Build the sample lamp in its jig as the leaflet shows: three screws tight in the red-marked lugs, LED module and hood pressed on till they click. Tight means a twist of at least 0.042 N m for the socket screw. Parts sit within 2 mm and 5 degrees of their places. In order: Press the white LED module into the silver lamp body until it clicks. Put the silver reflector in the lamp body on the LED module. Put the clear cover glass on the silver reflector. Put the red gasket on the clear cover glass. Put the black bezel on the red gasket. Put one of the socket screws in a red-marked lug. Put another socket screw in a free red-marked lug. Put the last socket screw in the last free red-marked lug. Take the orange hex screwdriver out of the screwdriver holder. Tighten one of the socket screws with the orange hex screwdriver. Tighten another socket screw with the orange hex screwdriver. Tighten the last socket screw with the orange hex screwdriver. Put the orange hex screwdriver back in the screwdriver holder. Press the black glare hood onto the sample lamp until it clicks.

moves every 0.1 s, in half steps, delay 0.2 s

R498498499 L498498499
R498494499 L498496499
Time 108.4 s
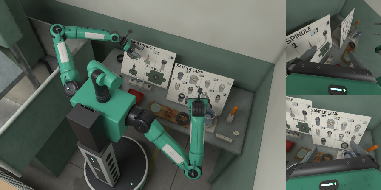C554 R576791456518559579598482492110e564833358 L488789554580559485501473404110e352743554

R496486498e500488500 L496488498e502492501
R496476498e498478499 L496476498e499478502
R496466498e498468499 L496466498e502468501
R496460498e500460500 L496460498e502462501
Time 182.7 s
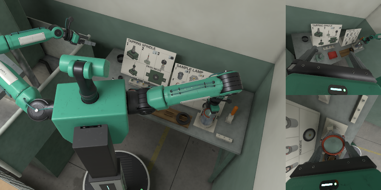C554 R605832455500600499508499400076e588698408 L412736526575559530554473420110e297691451

R498506499
R499498497
hold
R498498499
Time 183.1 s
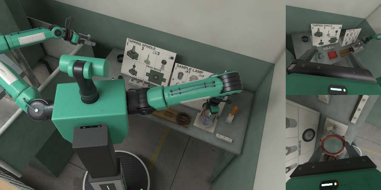C554 R605833455500600500508500400076e588699409 L412736526575559530554473420110e297691451

hold
hold
hold
R497498497500500500514
R499498497500500500510
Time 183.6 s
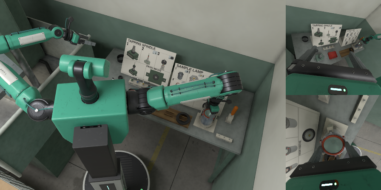C554 R605833455500600499508499400076e588699409 L412736526575559530554473420110e297691451

hold
hold
hold
hold
R492476499503500499500
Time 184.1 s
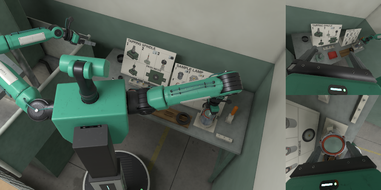C554 R605833455499600499508499400086e588699409 L412736526575559530554473420110e297691451

R483454499503496497500
R460446503503486493500
R434452508505478489503
R417468511505474487500
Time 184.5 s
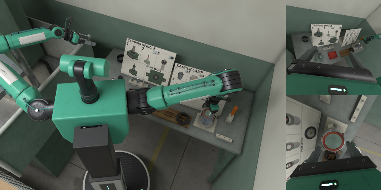C554 R603827455501600501510500401086e587694408 L413736526575559530554473420110e297691451

R408486514505472487496e483470536
R408504514505470487500e502506516
R415518513508470486500e522542494
R429546510508470486500e538580492
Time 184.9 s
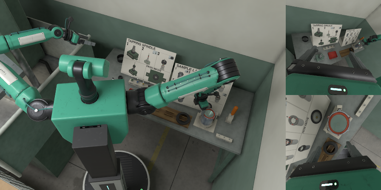C554 R584822458511599505530501405085e581684414 L412736526575559530554473420110e297691451

R445570508508472486500e544606503
R456578508508474486500e538616513
R458574507505476487500e529610518
R471562503504484491500e520582519
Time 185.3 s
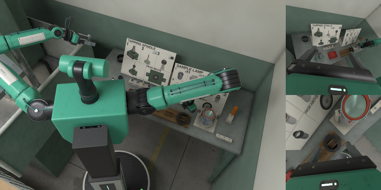C554 R570834460519597513550501414085e588698413 L412736525575559530554473420110e297691451

R486544498502492496500
R495524496
hold
hold
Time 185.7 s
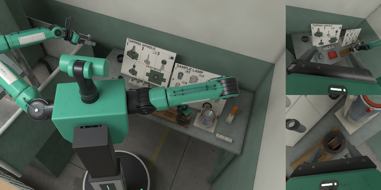C554 R565847460523596516559500419085e593717417 L412736526575559530554473420110e297690451

hold
R498516499501490498495
R500536500503480499493
R501540498502482501500
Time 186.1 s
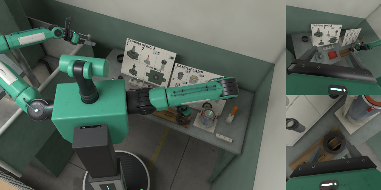C554 R565847461523596517560500420085e593718417 L412736526575559530554473420110e297691451

R501532498500490500500
R499528497500494500500
R499522497500498500500
R498512499
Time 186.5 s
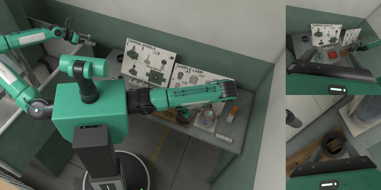C554 R566856461521596520568500427078e594724418 L412736526575559530554473420110e297691451

hold
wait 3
R499498497
hold
hold
